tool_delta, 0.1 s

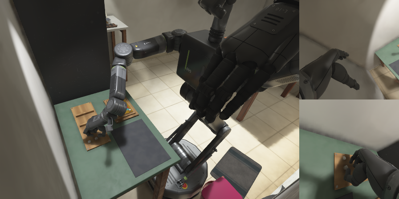R -221 732 555, -3 100 0, -100 -3 -2, 9, tips 17 30 106, 18 65 108, 6 43 74, -10 40 66, -22 39 60. L 133 178 230, 0 100 0, 86 0 52, 96, tips 15 12 123, 21 -106 124, 4 -106 125, -13 -107 122, -28 -104 102. Base. Camera 756, 4 65 76, 100 -6 0

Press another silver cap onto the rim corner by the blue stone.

R500500504500500500501t500500500i500500500m500500500r500500500l500500500 L500500500 B500500500
